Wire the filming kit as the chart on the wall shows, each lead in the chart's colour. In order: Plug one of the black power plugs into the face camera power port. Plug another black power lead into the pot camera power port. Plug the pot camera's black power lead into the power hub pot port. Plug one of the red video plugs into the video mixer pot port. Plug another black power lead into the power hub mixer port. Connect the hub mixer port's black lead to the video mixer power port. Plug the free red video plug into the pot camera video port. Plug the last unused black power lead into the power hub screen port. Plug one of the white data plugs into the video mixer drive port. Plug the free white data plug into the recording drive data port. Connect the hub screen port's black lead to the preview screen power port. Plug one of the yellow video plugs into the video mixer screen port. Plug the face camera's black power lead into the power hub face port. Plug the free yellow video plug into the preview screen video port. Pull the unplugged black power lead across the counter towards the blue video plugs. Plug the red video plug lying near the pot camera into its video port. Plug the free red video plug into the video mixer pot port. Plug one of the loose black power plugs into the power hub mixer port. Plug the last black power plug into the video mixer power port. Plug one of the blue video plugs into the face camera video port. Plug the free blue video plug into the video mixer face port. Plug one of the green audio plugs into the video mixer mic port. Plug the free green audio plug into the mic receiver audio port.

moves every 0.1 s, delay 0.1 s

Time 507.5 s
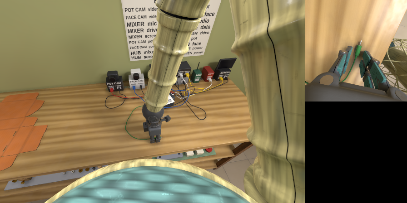C548 R501653325503600500515500401033e523478314 E503548

R497499500e502500501
R498501499e502502502
R499502499e501502502
Re500501501
hold
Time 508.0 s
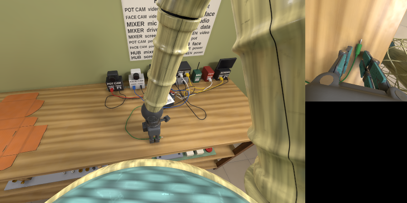C548 R500653324503600500515500401033e523478315 E503548

hold
R500500500500501500467
hold
hold
hold
R500502500
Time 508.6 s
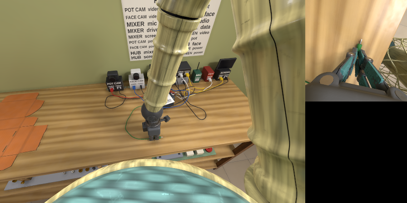C548 R500653325503600501514500401000e523478315 E503548

hold
hold
hold
R500499500500500500527
R500497500
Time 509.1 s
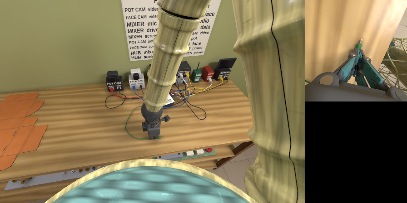C548 R500653325504600500514500401000e524478315 E503548

R501497500500500503500e503496496
R502497500500500506500e507496498
R502498500499500507500
R503500501499500506500e513500505
R502504501499500504500
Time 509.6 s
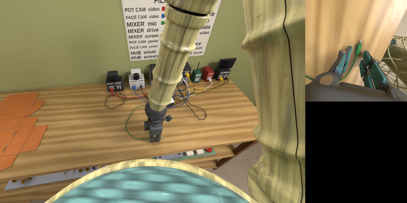C548 R501652325495600500513500401033e529477316 E503548

R500505500
R499505500
R500505500
R500504500
R500503500e486501496
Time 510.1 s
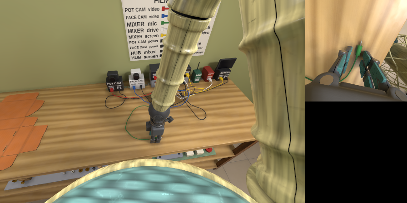C548 R501655325493600499514500401033e526479317 E503548

Re489500496
hold
hold
hold
R500500500501500500467
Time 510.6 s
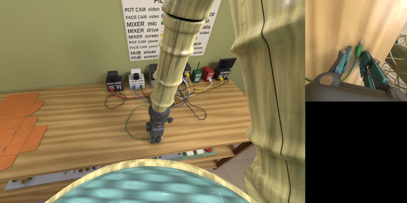C548 R501655325493600499513500401033e524479316 E503548

hold
hold
hold
hold
hold
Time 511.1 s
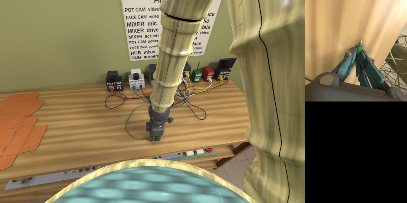C548 R501655325493600500513501401012e522478315 E503548

hold
R501487501499498500500
R506474503499496500500
R522470510500492500500
R538473516500488500500e573486495
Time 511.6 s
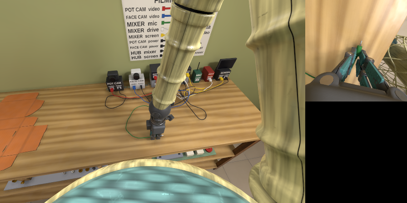C548 R504648326494600499518500402012e539473313 E503548

R544477519499486500500e581492495
R546479521499485500500e579496492
R547479521500485499500e578500487
R546478520500485499500e578504483
R547478521500484499500e578508480
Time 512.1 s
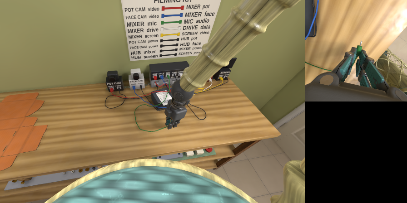C548 R528635337493600497544500410012e584471307 E503548

R548478522500484499500e574512478
R547480524500484499500e567515477
R546481526500484499500e560518478
R545483529500484499500e551520481
R544485532500484499500e543521486
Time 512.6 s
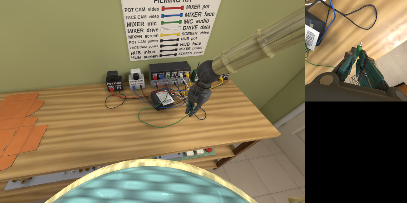C548 R553624350494600495568501427011e621481295 E503548

R543488536500484499500e536523492
R541491539500484499500e529523498
R538495541500484499500e516518505
R535498545501484499500
R532501547501484499500
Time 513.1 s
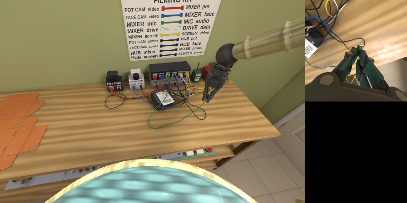C548 R575619371496600493587501451011e635493295 E503548

R530502549501484499500e505522520
R528502551501484499500e503523523
R524502553501483499500e500524526
R514501554501482499500e492522531
R504501556501481499500e485522536
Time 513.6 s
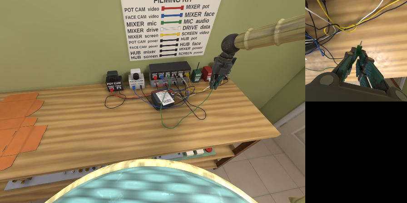C548 R590620398498600493598500480011e636505308 E503548

R498506556501481499500e481523538
R497513554501482500500e479526539
R497528545501485500500e482530536
R498541534502489500500e486531531
R498547520502493500500e490528524
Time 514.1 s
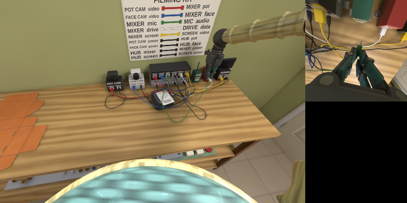C548 R591629424501600492599500511012e626521328 E503548

R498544509e495525517
R497535502
R497525500501499500500
R498512500
hold
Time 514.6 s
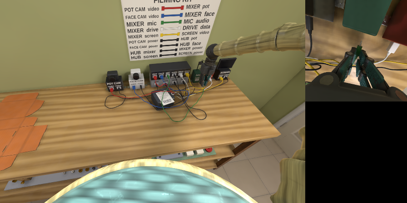C548 R591648428501600493599500516012e624529334 E503548

R499500500
hold
hold
R496500499
R492499498
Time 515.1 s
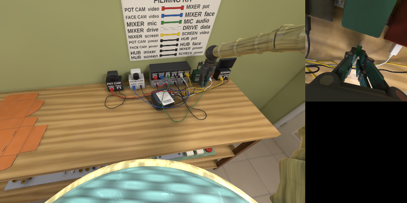C548 R590648428501600493599500516012e624529334 E503548

R491499501
R493499504
R496500506
R498500506
R499500505
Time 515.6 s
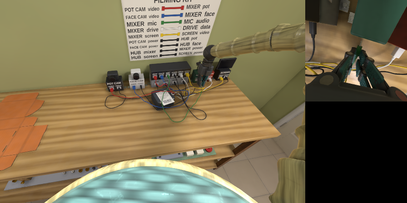C548 R587648430501600493599500516012e622530336 E503548

R499499504
R499499504
R499499505
R499500505
R498500504
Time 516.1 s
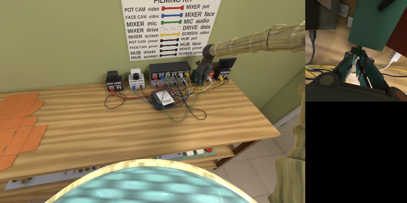C548 R587648432501600493599500516012e620531337 E503548

R499500505
R499500506
R499500506e499504502
R499500506e499504502
R499500507e498504503
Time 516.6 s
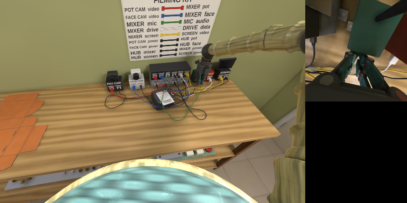C548 R586648435501600493599500516012e619533339 E503548

R499500508
R499500508
hold
hold
R500500501
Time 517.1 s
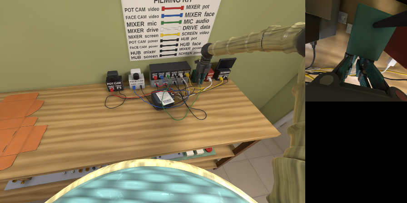C548 R586648436501600492599500516012e618534340 E503548

R500500499
R501500498
R500499498
R500499498
hold
hold
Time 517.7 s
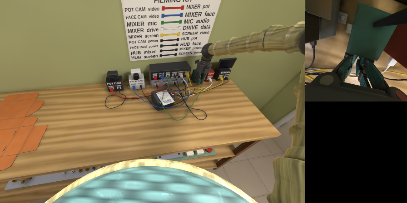C548 R586649435501600493599500516012e619533339 E503548

R500499499
hold
R500499499
hold
R500499500500500500500
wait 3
R500499499500500500530
hold
hold
